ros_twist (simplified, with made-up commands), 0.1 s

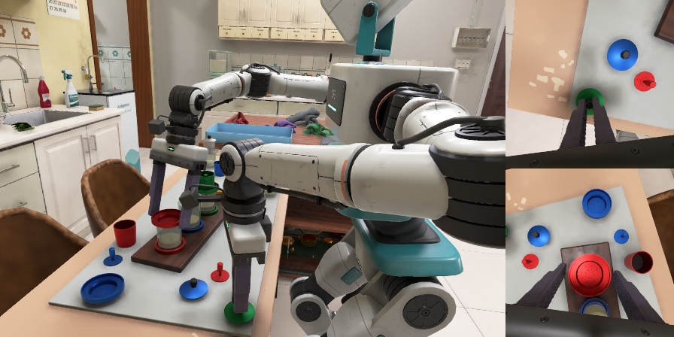R 512 164 102, 13 22 -97, 87 -50 0, 87. L 333 339 40, 0 0 -100, 26 -97 0, 12. Base. Camera 300 789 439, 4 -95 -32, -100 -6 4

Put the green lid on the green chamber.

right_twist: {linear: {x: 0.000, y: 0.000, z: 0.040}, angular: {x: 0.00, y: 0.00, z: 0.00}}
right_gripper: {position: 0.087}
left_twist: {linear: {x: 0.000, y: 0.000, z: 0.000}, angular: {x: 0.00, y: 0.00, z: 0.00}}
left_gripper: {position: 0.009}
cmd_vel: {linear: {x: 0.000, y: 0.000}, angular: {z: 0.00}}
